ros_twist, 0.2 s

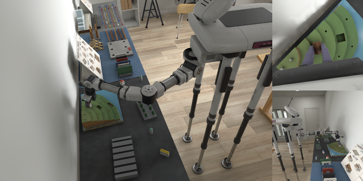R 950 11 92, 31 -14 -94, -41 -91 0, 23. Base. Camera 637 1021 1084, -2 -74 -68, -99 10 -8

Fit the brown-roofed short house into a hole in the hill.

twist: {linear: {x: -0.002, y: 0.000, z: -0.008}, angular: {x: 0.00, y: 0.00, z: 0.00}}
gripper: {position: 0.000}
cmd_vel: {linear: {x: 0.000, y: 0.000}, angular: {z: 0.00}}
